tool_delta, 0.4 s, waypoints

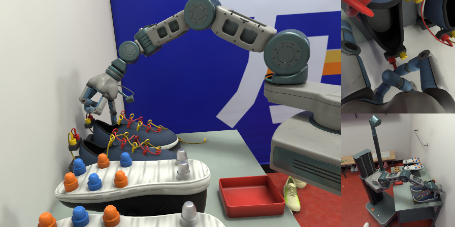R -312 290 831, -64 71 -30, -56 -69 -45, 84, tips 0 -127 135, 7 0 127, 0 -23 99, -7 0 127. Base. Camera 433, -2 34 94, 100 7 0

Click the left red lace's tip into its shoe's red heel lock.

R500501498500501501499t500500500i494500496m500500500r507500496
